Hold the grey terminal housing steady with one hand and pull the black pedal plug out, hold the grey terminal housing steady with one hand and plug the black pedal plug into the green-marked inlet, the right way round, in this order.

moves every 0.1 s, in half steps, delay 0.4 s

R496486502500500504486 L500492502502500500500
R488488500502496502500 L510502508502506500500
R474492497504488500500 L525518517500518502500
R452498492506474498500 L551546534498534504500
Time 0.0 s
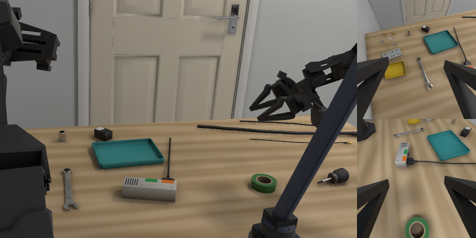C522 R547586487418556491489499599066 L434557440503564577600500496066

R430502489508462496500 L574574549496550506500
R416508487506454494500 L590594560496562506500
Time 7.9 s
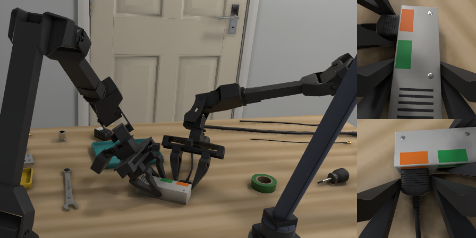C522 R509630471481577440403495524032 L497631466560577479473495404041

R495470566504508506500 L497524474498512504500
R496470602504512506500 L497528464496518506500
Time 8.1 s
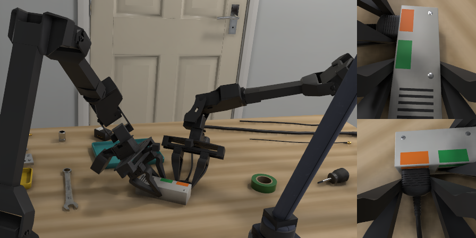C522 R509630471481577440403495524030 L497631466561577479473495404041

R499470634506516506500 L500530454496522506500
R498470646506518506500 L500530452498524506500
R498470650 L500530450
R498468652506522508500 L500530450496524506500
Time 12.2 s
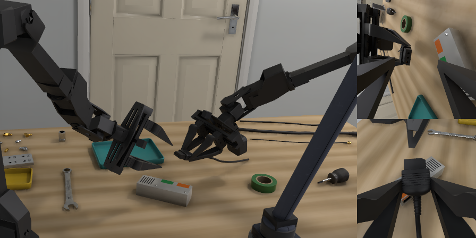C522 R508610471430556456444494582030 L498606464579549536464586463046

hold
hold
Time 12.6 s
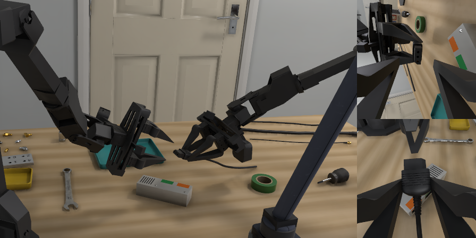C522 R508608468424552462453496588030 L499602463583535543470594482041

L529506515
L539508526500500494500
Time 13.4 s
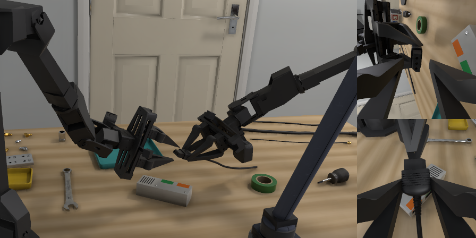C522 R508608468423552462454497589030 L504604465584534543472594481031

hold
hold
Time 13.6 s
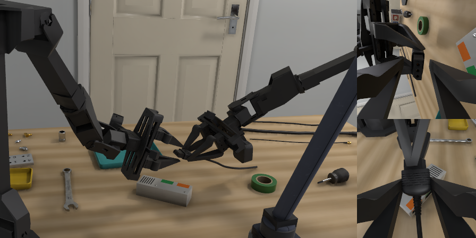C522 R508608468423552462454497589030 L507605467584533543473594482031

L506492506504500498470
L508492504504502498500
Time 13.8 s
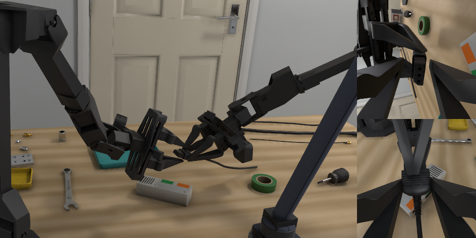C522 R508608468423552462454497589030 L509606468584532543473595482031

L508492504
hold
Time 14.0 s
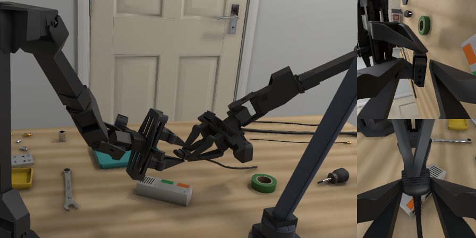C522 R508608468423552462454497589030 L509606468584532543473595482031

hold
hold
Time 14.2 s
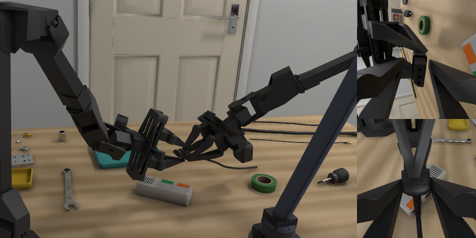C522 R508608468423552462454497589030 L509606469584532543473595482024

R498460500500500508524
hold
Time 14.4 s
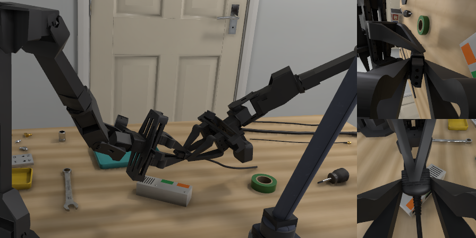C522 R508608468423552462454497589030 L509606469584533543473594482014

hold
hold
hold
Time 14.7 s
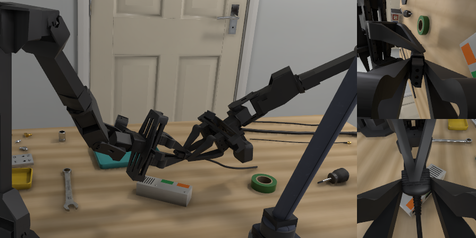C522 R508608468423552462454497589030 L509606469584533543473594482014

hold
hold
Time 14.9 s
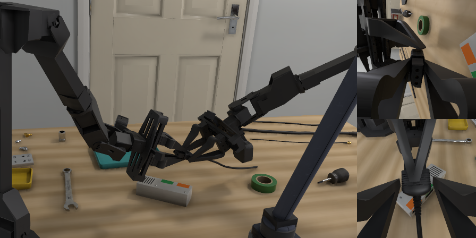C522 R508608468423552462454497589048 L509606469584533543473594481014

hold
L506488504477492483500
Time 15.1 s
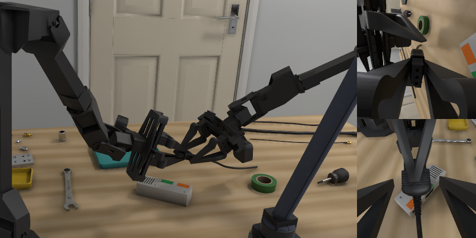C522 R508608468423552462454497589054 L509606469584533543473594481014

L506488504447480468500
L506488504416468451500
L506486504400462444500
L506488504390458440500
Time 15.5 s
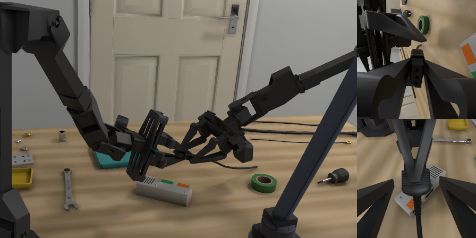C522 R508608468423552462454497589054 L509606469584533543473594481014

L506488504386458438500
L506488504388458438500
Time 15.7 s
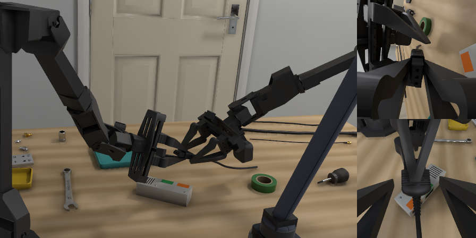C522 R508608468423552462454497589054 L509606468584532543485591462014

L506488504388458438500
L506488504386458438500
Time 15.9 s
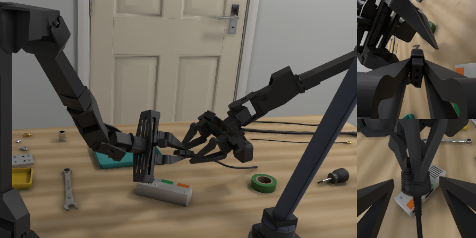C522 R508608468423552462454497589054 L510606469584532543505575434014

L506488504386458438500
L506488504386458438500
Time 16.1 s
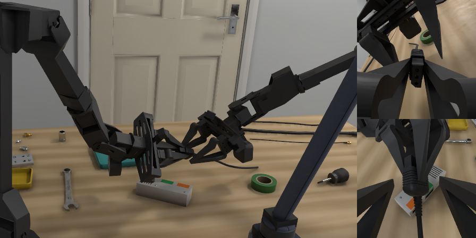C522 R508608468423552462454497589054 L510606468584532543526545415014

L506488504388458438500
L506488504386458438500
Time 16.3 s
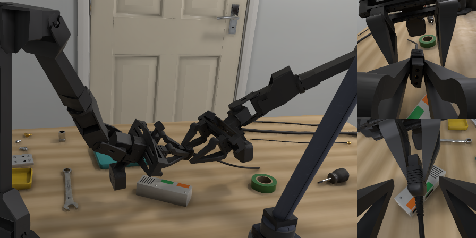C522 R508608468423552462454497589054 L510606469584532543546498411014

L506488504386458438500
L506488504392460440500
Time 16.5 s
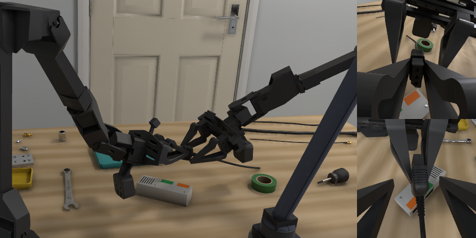C522 R508608468423552462454497589054 L510606469584532543552468421014

L506488504404464446500
L506488504435476463500
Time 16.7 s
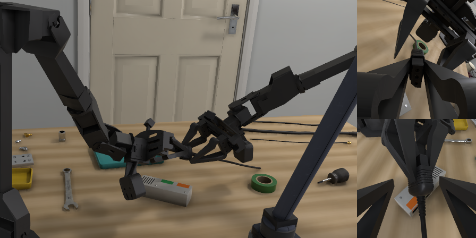C522 R508608468423552462454497589054 L510606469584532543553435445014

hold
hold
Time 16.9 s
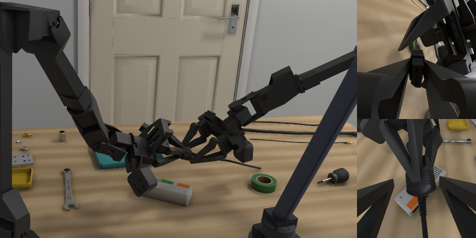C522 R508608468423552462454497589054 L510606469584532543544413479014

hold
R496462500500500508460
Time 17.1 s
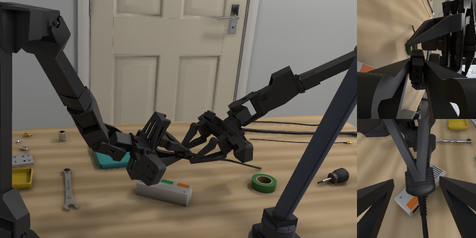C522 R508608468423552462454497589054 L510606469584532543531405509014

R496462500500500508460 L504488504
R496462500500500508460
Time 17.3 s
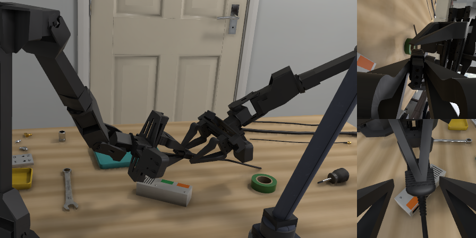C522 R508608468423552462454497589054 L510606469584532543527405518014

R496462500500500508460
hold
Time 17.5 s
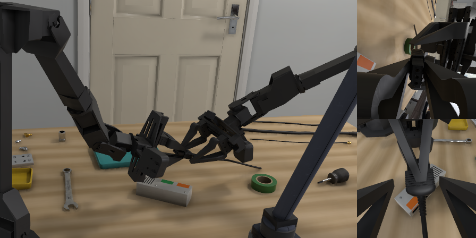C522 R508608468423552462454497589054 L510606469585532543527405518014

hold
hold
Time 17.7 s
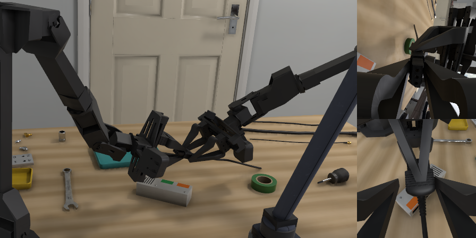C522 R508608468423552463454497589037 L510606468585532543527405518014

hold
L502488508502498496516
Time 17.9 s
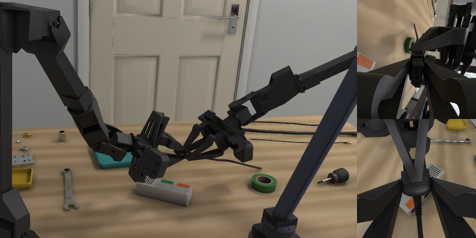C522 R508608468423552463455497589030 L510606468585532542527405518014

hold
hold
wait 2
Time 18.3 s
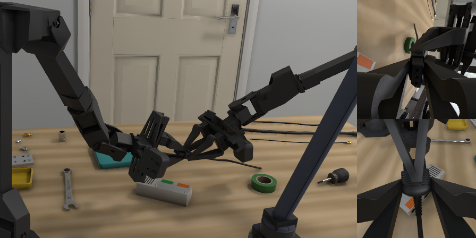C522 R508608468423552463455497589030 L510606468585532542527405518014

hold
L496488502502500498512
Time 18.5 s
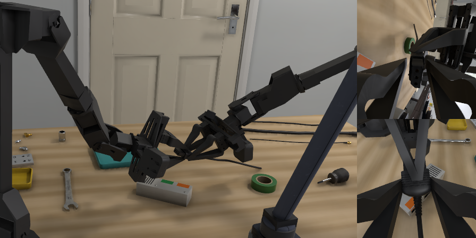C522 R508608468423552463455497589030 L510606468585532543526405518027

L488484498
R496462496500498508500 L474480491
R496464496500496508500 L463472485506502498500
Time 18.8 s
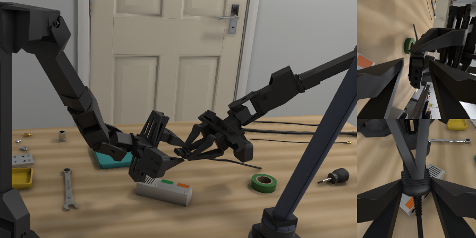C522 R508608468423552463455497589030 L510606468585532543526405518030

R496466500504488506500 L455468482512510500500
R494470508506480504500 L453472482520518503524
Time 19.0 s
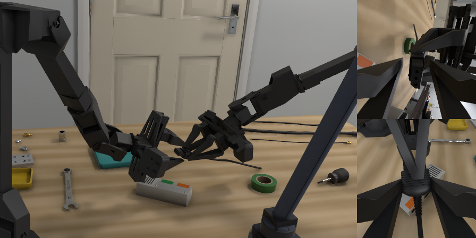C522 R508608468423552463455497589030 L510606468585532543527405518036

R491476518510474500500 L457480486530530507500
R491488526512468496500 L466488493540540512500
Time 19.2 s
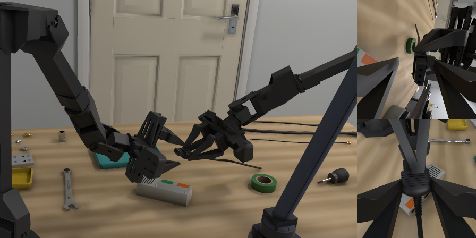C522 R508608468423552462454497589030 L508606467584533542527406519042

R491498528516462495500 L474496499547550516500
R491500528516458495500 L478504507549554518500
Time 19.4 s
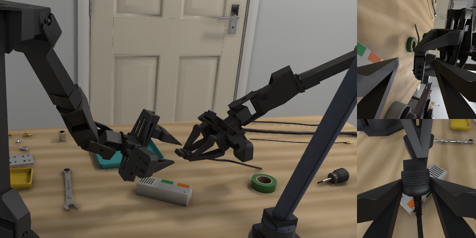C522 R509607467425552460451496587030 L504605466585532541528405516046

R491502530516456495500 L480510509551558520500
R493502530516456493500 L480512509551558520500
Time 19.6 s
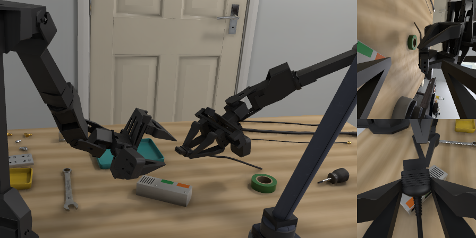C522 R508607469430555455443495582030 L500604465588531535533406502066

R495502532516458493500 L480512509553558520500
R495502530516458493500 L478512511553558522500
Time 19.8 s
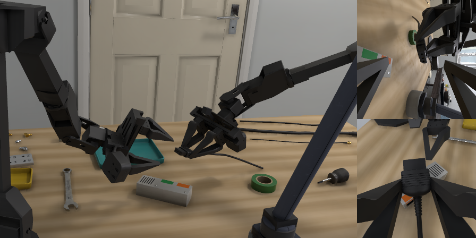C522 R508608471437559449434493574030 L498605465591532525537408484066

R495502530516458493500 L475512513553558522500
R493502530516458493500 L475514513551558522500
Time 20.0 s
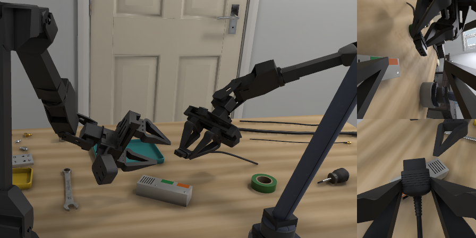C522 R508610473445563444425492565030 L496606465593535515538415465066

R493502528516462495500 L475514513551558522500
R493504524514466497500 L475514513551558522500
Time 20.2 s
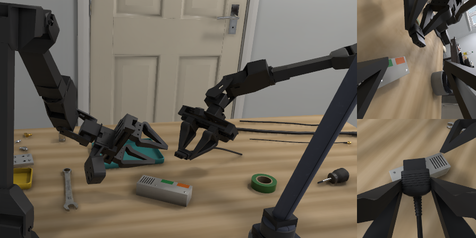C522 R508612475454567441417492555030 L495608465592539505536423446066

R491504518510474498500 L473514513553558522500
R488506510506480500500 L473514513553558522500
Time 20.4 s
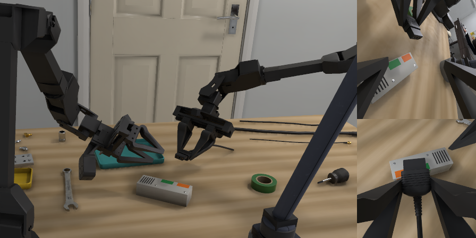C522 R508613477461570439412493547030 L493609466590543499532432434066

R484506501504488504500 L475514513553558522500
R482506495 L477514515551558522500
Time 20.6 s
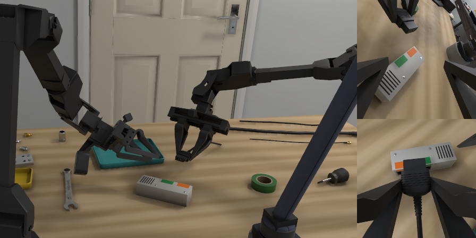C522 R508615479472574439407494535030 L491612467585551489521447418066

R482504491500496508500 L479512515547554520500
R482500489 L483510515543546518500
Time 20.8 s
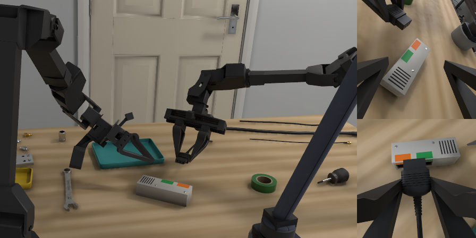C522 R508617480476575438405495530030 L489613467581557485513458410066

R482496489 L487506514534536513500
R484490491 L491502514526524509500
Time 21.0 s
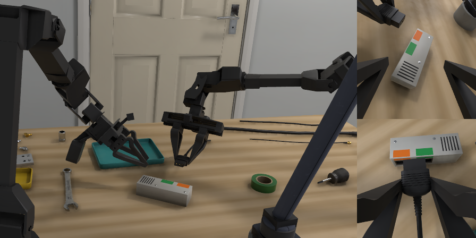C522 R507619480478575438404495528030 L487615468574564481500472404066

L496498512516514507500
hold
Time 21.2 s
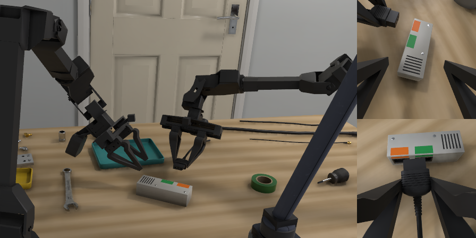C522 R507621480479575438404495527030 L485616468568570478486484402066

hold
L504490510506502500500
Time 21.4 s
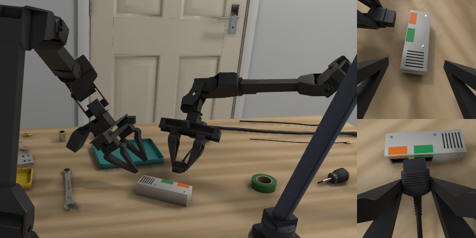C522 R506622479479575438404495526030 L484617469563575478476491403066

L504492510
R490482498 L506498508
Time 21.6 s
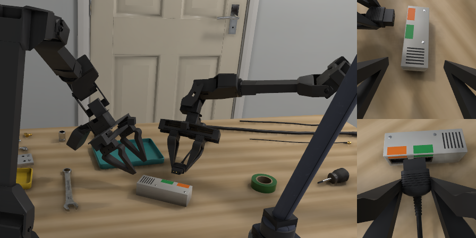C522 R506623479479575438404495526030 L483618469561576478473494404066

R490484498 L508508506
R488490496502502504500 L514524505
R490496496502504502500 L518536499502500498492
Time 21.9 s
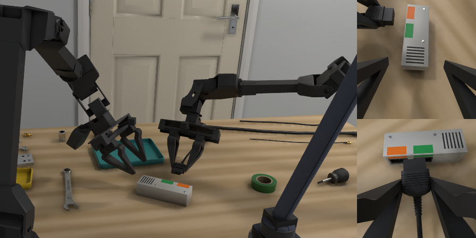C522 R506623479479575438404494526030 L483618469560577478472494404066

R490502494 L522544495500500496500
R492504494502504502500 L524542493
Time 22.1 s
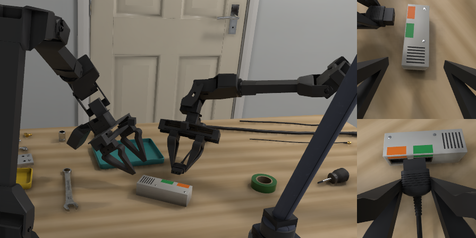C522 R506623479479575438404494526030 L483618469560577478472495404066

R494508494502506500500 L524538493
R496508494502506498500 L522532491500500498500
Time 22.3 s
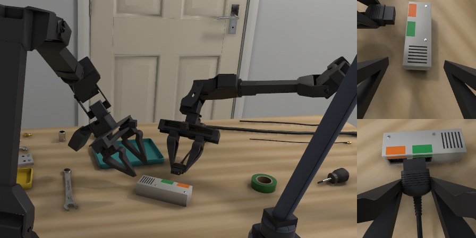C522 R505623479478575438404494527030 L484621470560577479472496404066

R496504494 L518524493
R496502494502502500500 L514516495
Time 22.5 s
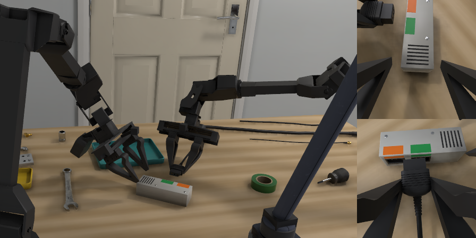C522 R505624479477576439404494528030 L485625469560577479472496404058

hold
hold
